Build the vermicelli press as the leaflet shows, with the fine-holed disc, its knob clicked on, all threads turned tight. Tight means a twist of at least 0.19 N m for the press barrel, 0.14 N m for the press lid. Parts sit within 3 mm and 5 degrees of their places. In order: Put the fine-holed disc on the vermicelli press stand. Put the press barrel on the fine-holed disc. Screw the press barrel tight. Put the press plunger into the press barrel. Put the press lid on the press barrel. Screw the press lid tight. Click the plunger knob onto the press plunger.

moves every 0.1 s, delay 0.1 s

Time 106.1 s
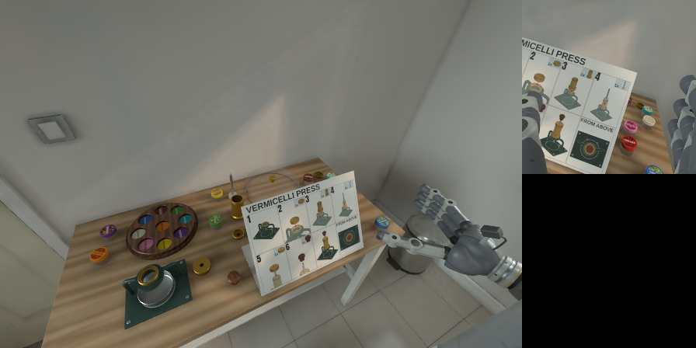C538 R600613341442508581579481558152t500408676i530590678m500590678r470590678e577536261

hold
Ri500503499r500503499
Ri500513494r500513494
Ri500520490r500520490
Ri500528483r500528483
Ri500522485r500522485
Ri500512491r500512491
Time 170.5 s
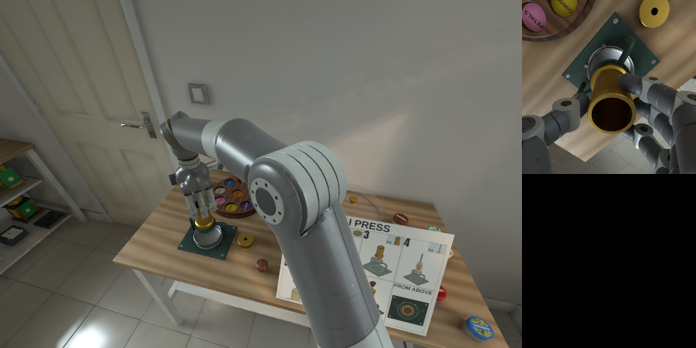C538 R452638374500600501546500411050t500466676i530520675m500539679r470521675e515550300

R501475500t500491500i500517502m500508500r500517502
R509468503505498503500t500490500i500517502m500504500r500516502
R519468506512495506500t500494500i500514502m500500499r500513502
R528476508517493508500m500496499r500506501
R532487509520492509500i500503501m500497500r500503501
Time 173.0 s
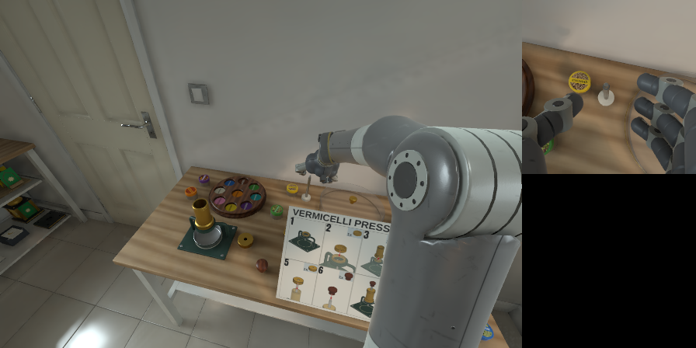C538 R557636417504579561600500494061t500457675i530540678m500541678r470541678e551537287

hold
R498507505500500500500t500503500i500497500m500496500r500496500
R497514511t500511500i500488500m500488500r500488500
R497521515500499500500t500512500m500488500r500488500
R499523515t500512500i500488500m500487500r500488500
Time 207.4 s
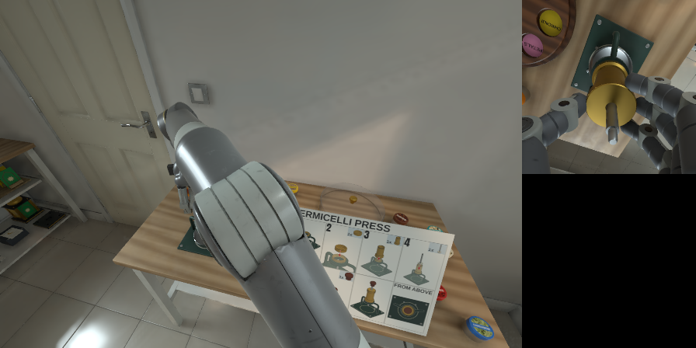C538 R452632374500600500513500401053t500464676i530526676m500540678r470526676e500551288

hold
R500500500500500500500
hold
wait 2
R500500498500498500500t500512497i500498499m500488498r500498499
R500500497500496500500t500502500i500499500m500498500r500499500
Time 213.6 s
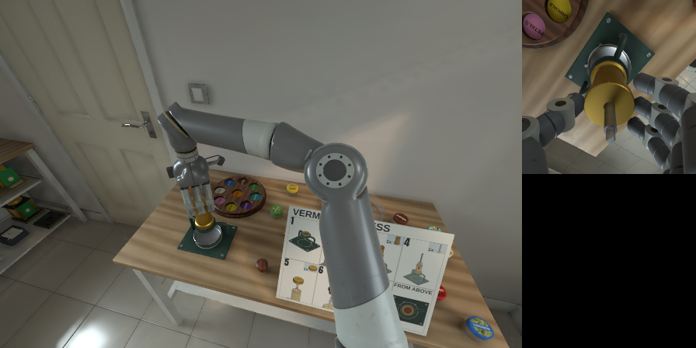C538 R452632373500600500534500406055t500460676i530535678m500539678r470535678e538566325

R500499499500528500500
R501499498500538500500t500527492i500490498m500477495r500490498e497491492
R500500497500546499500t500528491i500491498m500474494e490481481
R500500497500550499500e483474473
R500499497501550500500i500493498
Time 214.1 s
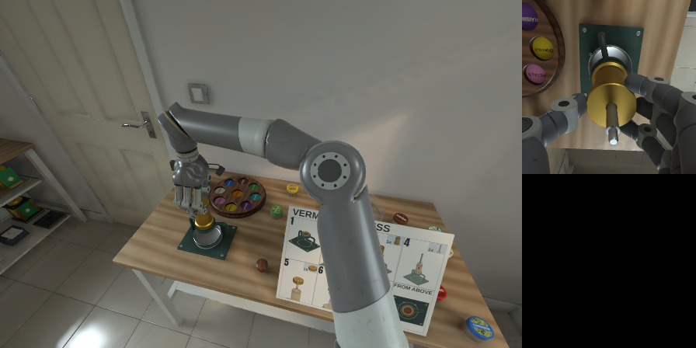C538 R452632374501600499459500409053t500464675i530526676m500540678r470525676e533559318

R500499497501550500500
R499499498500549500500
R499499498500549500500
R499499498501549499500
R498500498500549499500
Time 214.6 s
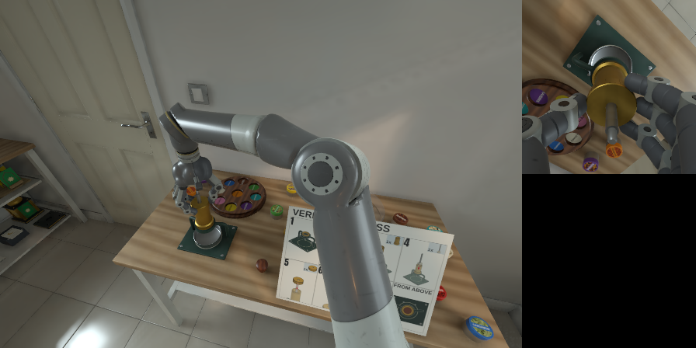C538 R452632373500600500402500480053t500464675i530526676m500540678r470525676e530555313

R498500498500549500500
R498500498500549500500
R498500499500549499500
R498500499500549499500
R498500499500549499500
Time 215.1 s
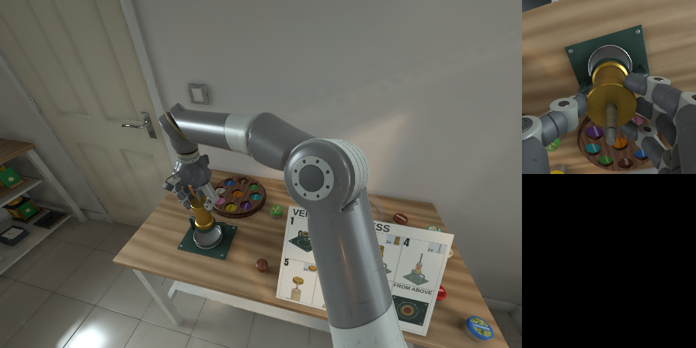C538 R452633373500600500420500561053t500464675i530525676m500539678r470525676e528553310

R498500500500549499500e494499496
R498500500500549499500
R499500500500549500500
R499500500500550500500
R499500501500550499500
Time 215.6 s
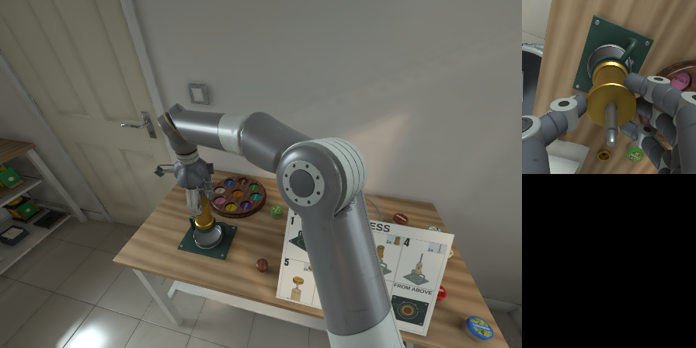C538 R452632373500600501502499600053t500464675i530525676m500540678r470525676e525551307

R499500501499549499500
R500500501500548500500
R500500501500540500500e498500498
R500500500500527500500
R501500500499519500500
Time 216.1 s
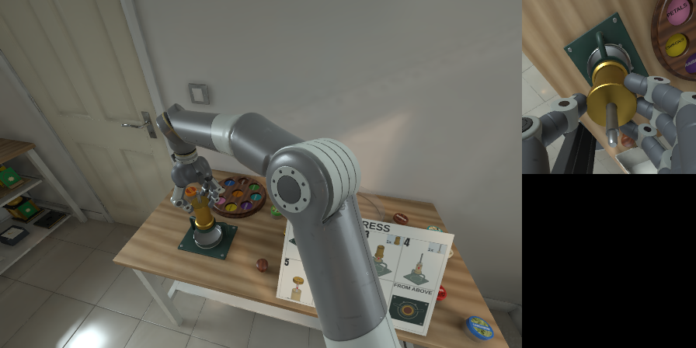C538 R452632373501600500579499561053t500464675i530525676m500540678r470525676e521551304

R501500500500517500500
R501500500500516501500
R501500500500516501500
R501500500500525500500
R501500500500539500500
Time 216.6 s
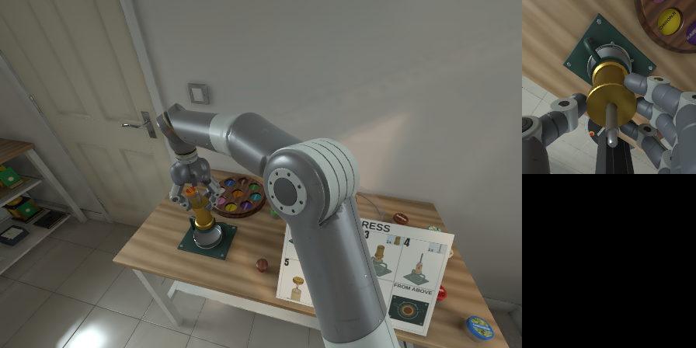C538 R451632373500600500594500534053t500464675i530525676m500540678r470525676e520550303

R501500500500548500500
R501500500499551500500
R502500500499547500500
R502500499500539500500
R501500499500527500500
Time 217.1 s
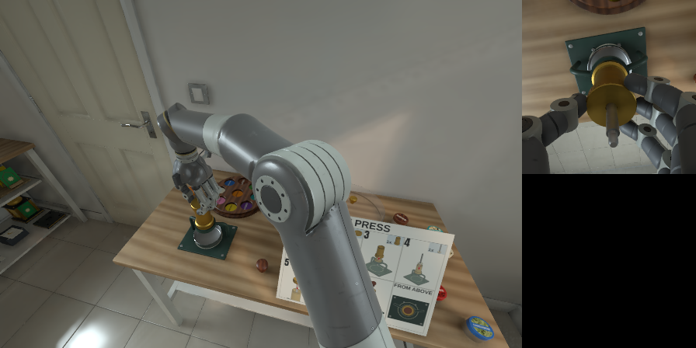C538 R452633373500600500586500450053t500464675i530525676m500540678r470525676e516550300

R501500498500512500500
R501500498
hold
Rt500527491i500494499
R501500498500502500500
R501500498500507500500
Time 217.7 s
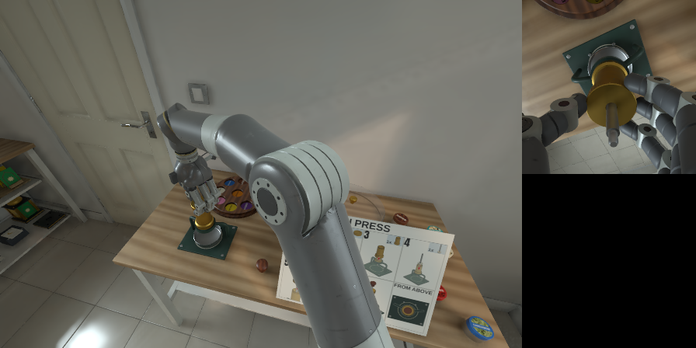C538 R452633374500600500576500435053t500464675i530525676m500540678r470525676e515550299

R501500498500511500500
R501500498500512500500
R501500498500512500500
R501500498500511500500
R501500498500511500500
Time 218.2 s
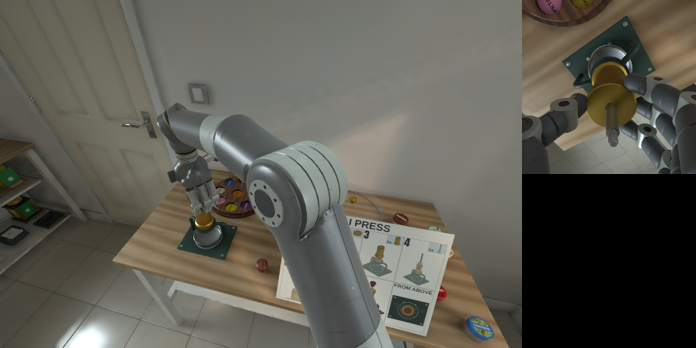C538 R452633374501600500562500421052t500464675i530525676m500539678r470525676e514550298

R501500498500512500500t500526492i500495498m500475494e502500501
R501500498500512500500
R501500498500512501500
R500500498500512501500
R500500498499513500500e495499496
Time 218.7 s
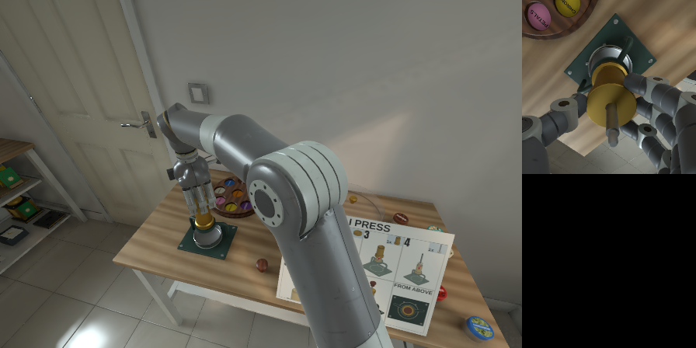C538 R452632374500600501545500411052t500464675i530524676m500539678r470526676e515549298

R499500497499511500500i500498500r500491498e490500493
R499501497500508500500e490500491
R500500500500499500500e501500501
hold
hold
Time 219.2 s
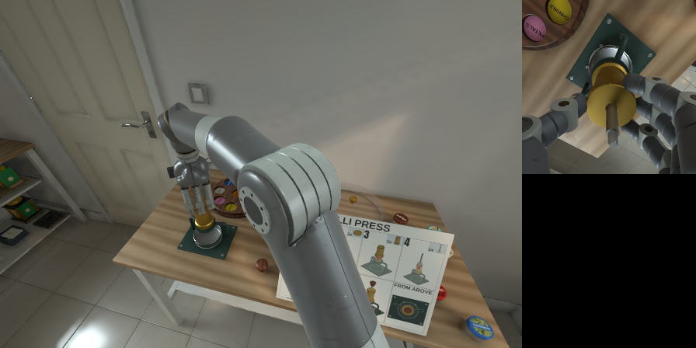C538 R452632374500600500536500407052t500464675i530524676m500539678r470527677e513550297

hold
R501500499
Rt500521494m500480496r500492497
R500500499500502500500t500508498i500499500m500492499r500497499
R500500499500503500500t500499500i500501500m500501500r500501500
R501499499t500498500i500502500m500502500r500502500
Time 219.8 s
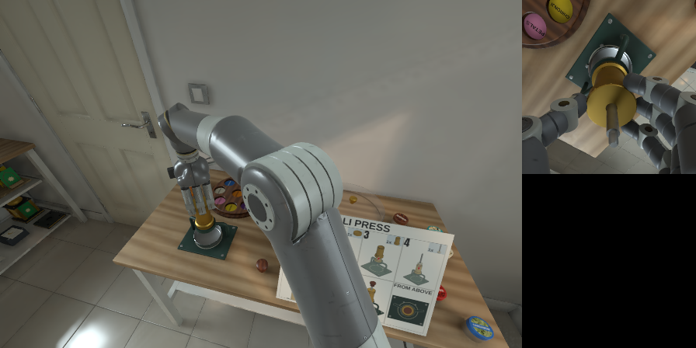C538 R452633374500600500536500407054t500463675i530524676m500540679r470527677e513550298

R500497500t500497500i500504500m500503500r500503500
R500487500t500497500i500505500m500504500r500504500
R501473500500500500500t500490500i500518501m500510500r500515501
R503459498503495501500t500491500m500507499r500515501
R506451495506489503500t500494500i500513501m500502499
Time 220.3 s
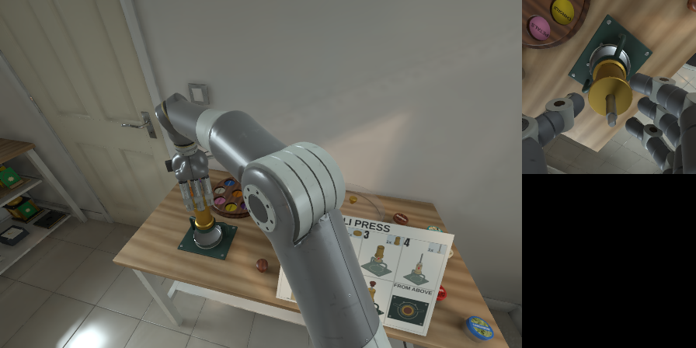C538 R453622374500600502537502407071t500455676i530539677m500549679r470540678e514548295

R510460490511482504500i500506501m500497500
R513478489516476505500m500497500
R515491487519472505500
R517497486521470504500r500501500
R519503484522467502500
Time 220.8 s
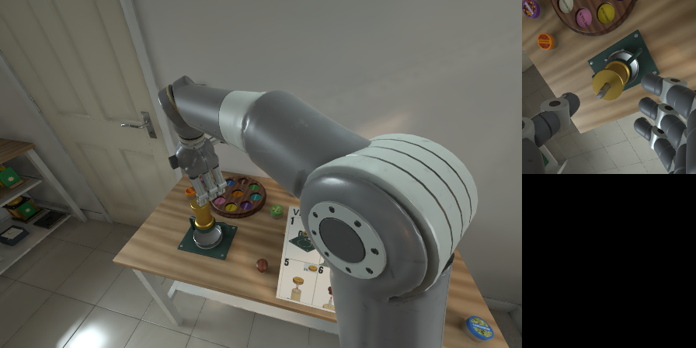C538 R459610368484594529573531439070t500453675i530545678m500546678r470545678e532534272

R520509483523465498500
R522514483523463493500
R522518482522462488500
R523521482520461484500
R523523482517461479500
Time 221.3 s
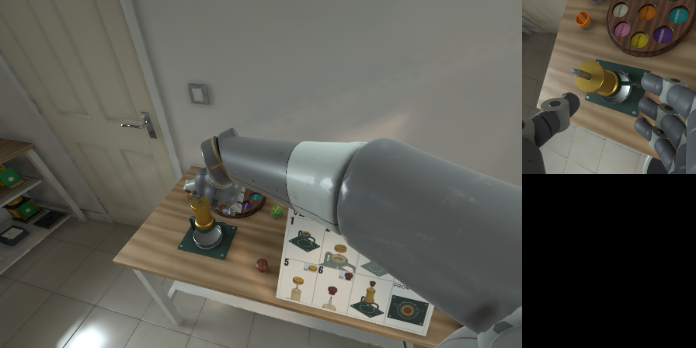C538 R470616360470582548595530510070t500453675i530545678m500546678r470545678e545530252

R523525482515461476500
R523529482514460474500
R524531481513459472500
R523531482509460470500
R521530483505462468500
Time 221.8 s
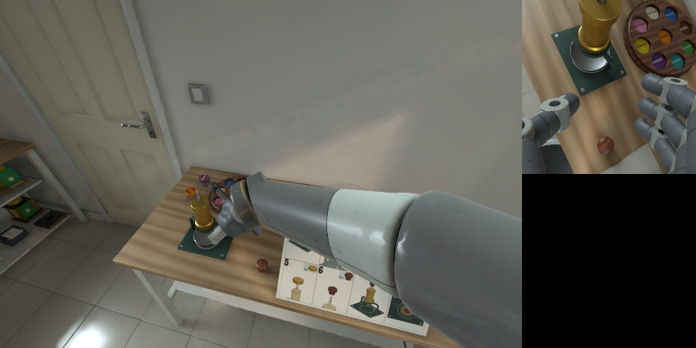C538 R483632350472583548560476576070t500453675i530545678m500546678r470545678e552531244

R519530484500464467500
R517529486497466467500
R516528487494469467500
R514527488492472467500
R513527489492474468500
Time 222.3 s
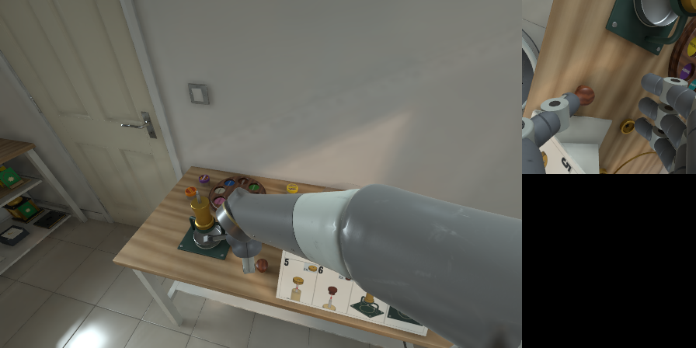C538 R494650340504594534473468591070t500453675i530545678m500546678r470545678e544530254

R511526490493477471500
R508522492495483478500
R505517494497489486500
R503508497499495493500
R501502499
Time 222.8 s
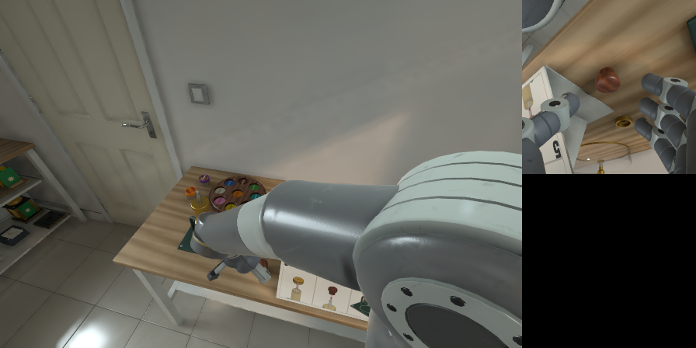C538 R499660337529590531440491580070t500453675i530545678m500546678r470545678e533532265

R500500500500500500500
hold
R501502501t500505500i500495500m500495500r500495500
R503511505500499500500m500490500
R506520508i500495500m500495500
R508524509t500505500i500495500m500495500r500495500
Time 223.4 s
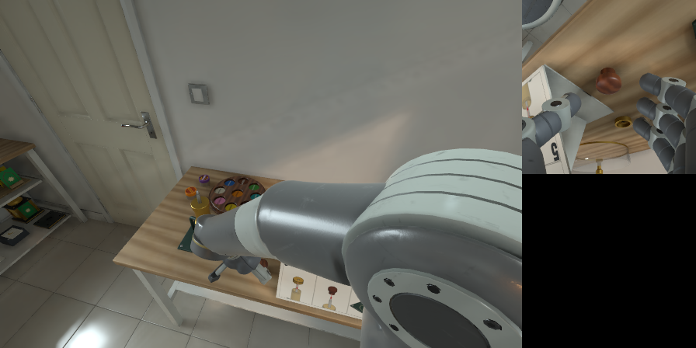C538 R499663338529590532440491579064t500455676i530542678m500542678r470542678e532533267

R507523507t500505500i500495500m500497500r500495500
R506519504t500500501i500499500m500499500r500500501e489504508
R504513503501499500500t500504500i500498500m500497500r500499500
Rt500501500i500499500m500499500
R501501500t500505499i500497499m500497499r500497499
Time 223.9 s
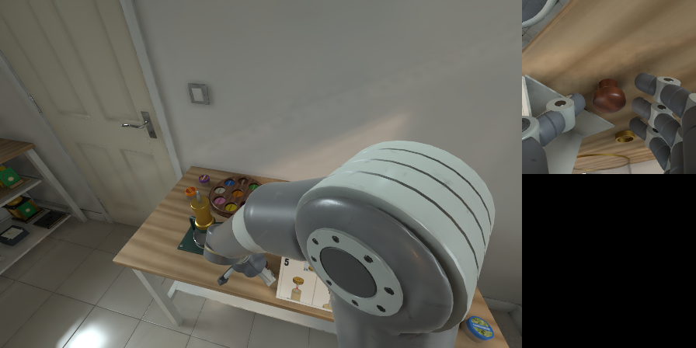C538 R503674341529590532439492579055t500459676i530538678m500537678r470538678e526535273

Rt500501500i500499500m500499500r500499500
Rt500504500i500498500m500498500r500498500
Rt500504500i500496500m500496500r500496500
Rt500511500i500488500m500488500r500489500
Rt500511500i500488500m500488500r500489500
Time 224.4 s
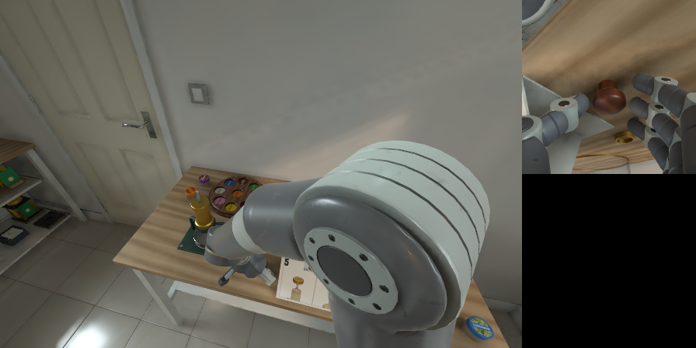C538 R503674341529590532439491579042t500466676i530532678m500531678r470533678e526535273

Rt500503500i500499500m500499500r500498500
Rt500501499i500503500m500500499r500503500
Rt500505497i500502499m500497498r500502499
Rt500509497i500497499m500494498r500498499
hold
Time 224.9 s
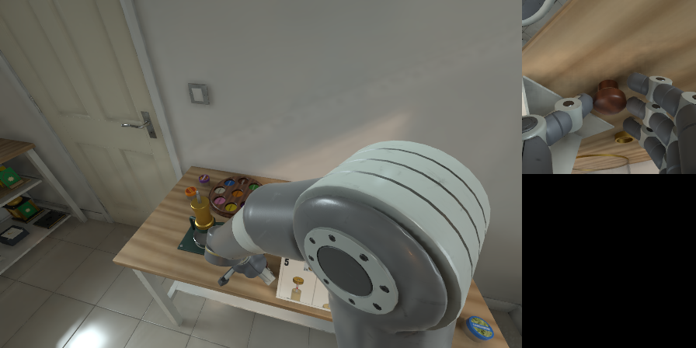C538 R503674341529590532439491579038t500470675i530528677m500531678r470529677e526535273

Rt500509498i500496499m500491498r500496499
Ri500496499m500490498r500496500
Rm500489498
Rm500488497
Rt500508498m500487497r500498500
R500497500i500499500
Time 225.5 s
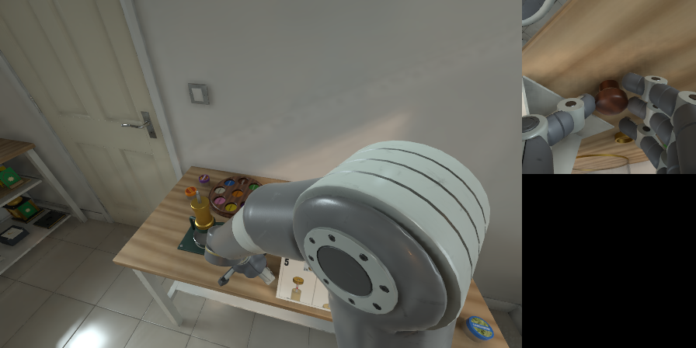C538 R503674341529590532439491579037t500472675i530523676m500532678r470524677e526535273

R500486500
R499473501499499501500
R494460504498495501500
R488452508497490501500
R482450512496484501500
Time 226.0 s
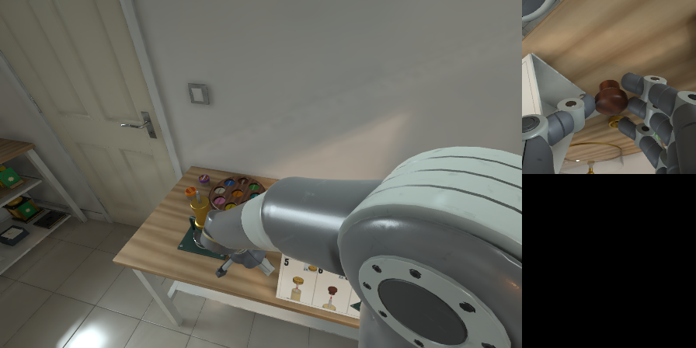C538 R501660342526591532434492575036t500472675i530522676m500532678r470523677e532533267

R478451515495480501500
R475453518495477501500
R473456519495475502500
R471457520496473502500
R470458522498471502500
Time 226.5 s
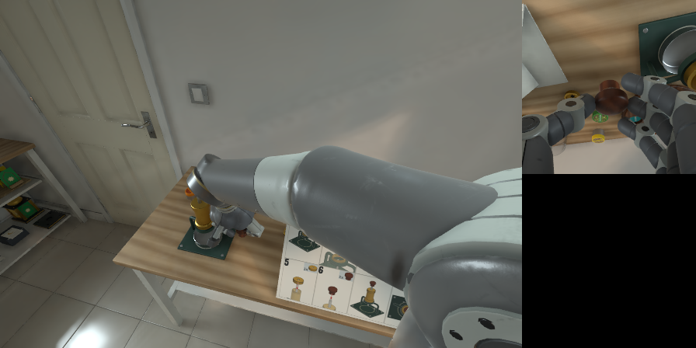C538 R485631353507595532407495537036t500472675i530522676m500532678r470523677e539531260

R468461522499469503500
R467462523500468503500
R466464524502467503500
R464467525504466503500
R464472525506466504500
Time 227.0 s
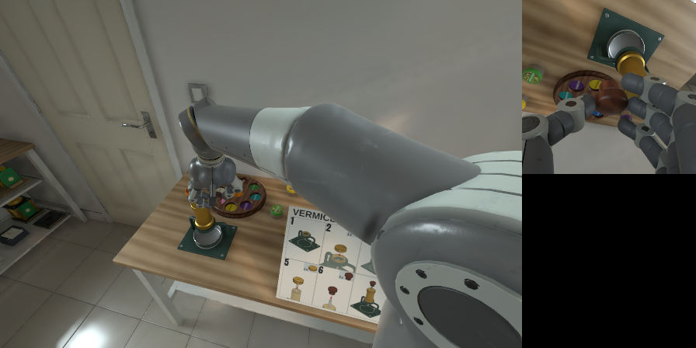C538 R468612364486594530402491483036t500472675i530522676m500532678r470523677e537532264

R466480523507467504500
R475495517506476503500
R485507510504486502500
R493507504503493501500
hold
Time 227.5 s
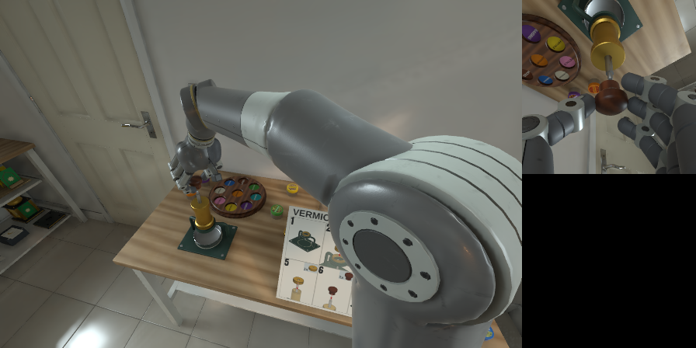C538 R454607373469591528420491441036t500472675i530522676m500532678r470523677e533534273

hold
R501500500
hold
hold
Rt500508499i500499500m500486497
hold
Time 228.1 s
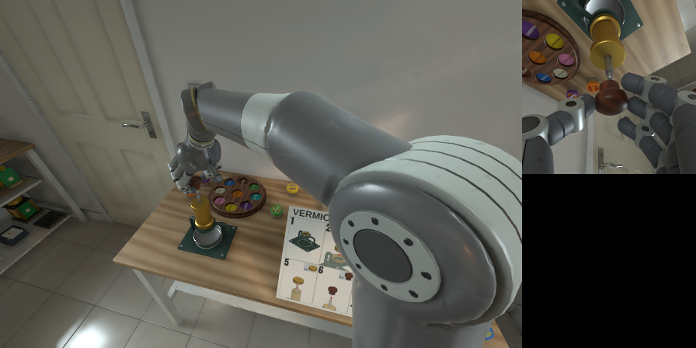C538 R454607373468590529420491440036t500472675i530522676m500532678r470523677e533534273

hold
hold
R500501500t500509497i500499500m500485496r500498500
R500506499
R500511499500499501500
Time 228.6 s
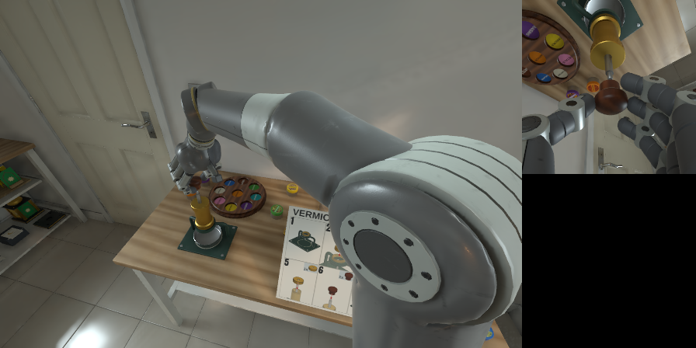C538 R454607373469590529420491441036t500472676i530521676m500532679r470523677e533534273

R499512499
R500509500
R500505500
hold
hold
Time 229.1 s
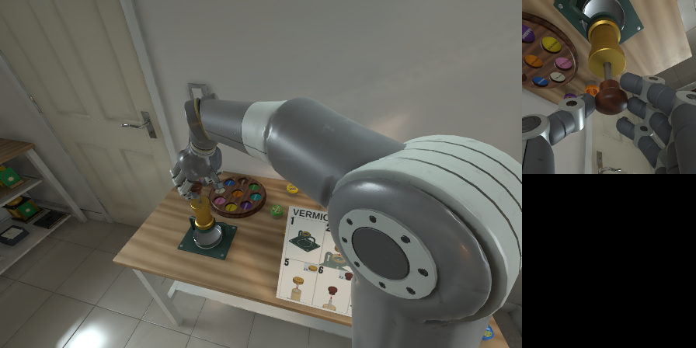C538 R453613373468590529421491440036t500472676i530520676m500532679r470521677e532534274

hold
hold
hold
R500499500
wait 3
R501500501t500516495i500495499m500481495r500496499
R502501501t500525490i500491497m500476493r500492497
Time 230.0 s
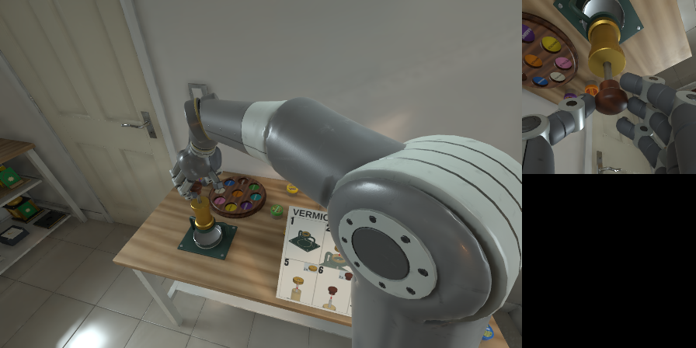C538 R453612373468590529421491440036t500473676i530520676m500532679r470521677e532534274

R502502501t500525490i500491497r500492497
R501502501t500525491i500493498m500473492r500493498
R500502500t500522492m500469490
R500503500i500497499m500466489
R500505500i500498500
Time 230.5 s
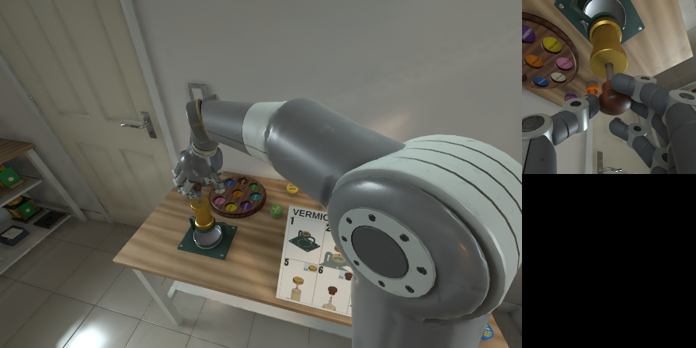C538 R454613373467590529421491440035t500478675i530510673m500536680r470511674e532534274

R500506500
R500506500t500518493i500501501m500468490
R500507500m500469491r500501501
R500508500
Rm500468490
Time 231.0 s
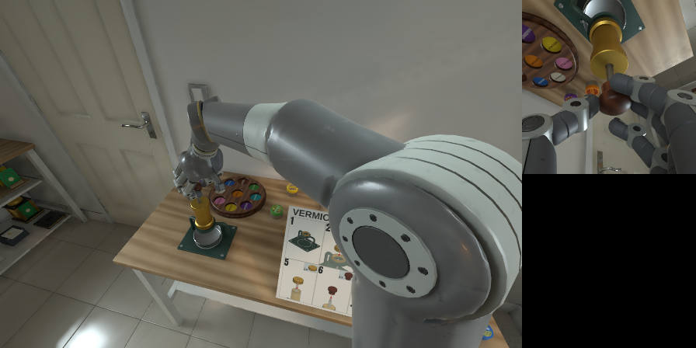C538 R454614374467590529421490440035t500478675i530509674m500536680r470512674e532534274

Rt500517494r500501500
R499507500t500516494m500469491
Rm500470491
Rm500468490
hold
R499502500
R499497500
R500493500
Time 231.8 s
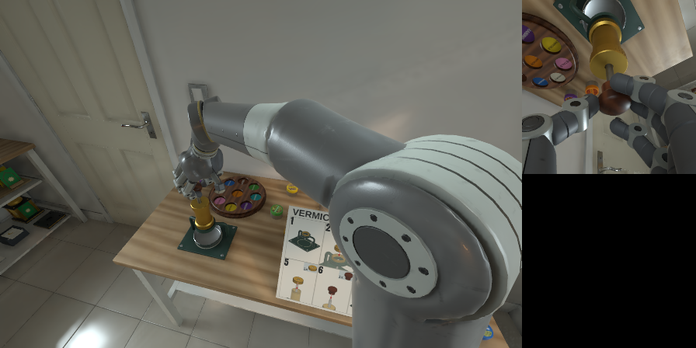C538 R454613373467590529421490440035t500477675i530510674m500535679r470513674e533534274

R500490501
R500490501
R500493500
R500495500
Rt500516494m500469490r500501500
